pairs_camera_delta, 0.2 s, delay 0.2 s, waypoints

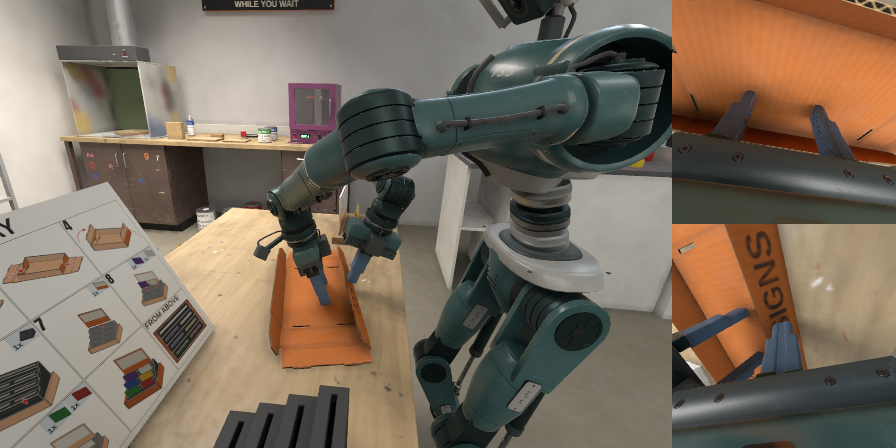R 37 114 729, -39 87 30, 92 33 22, 0. L -28 137 711, 31 88 37, -10 -36 93, 64. Base. Camera 399, 2 -93 -36

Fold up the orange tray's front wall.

R: position x=-1 y=-8 z=+0 rotation rx=+0.3 ry=-1.0 rz=+2.7 | L: position x=+4 y=+10 z=+3 rotation rx=+0.0 ry=+0.4 rz=-0.7 | base forward=+0 left=+0 turn_left=+0.0
